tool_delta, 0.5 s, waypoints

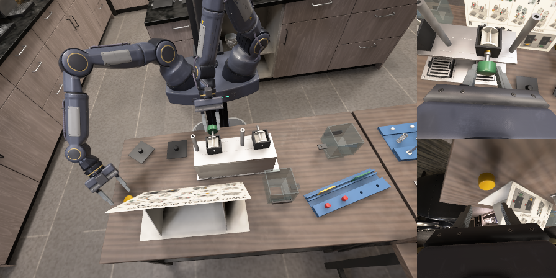R -451 747 264, 48 71 -52, 73 0 68, 66. L -70 667 500, 5 71 -70, -100 0 -7, 41. Base. Camera 832, -11 83 55, 99 13 0

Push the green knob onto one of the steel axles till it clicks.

R500500500 L503501503500500500490 B500500500
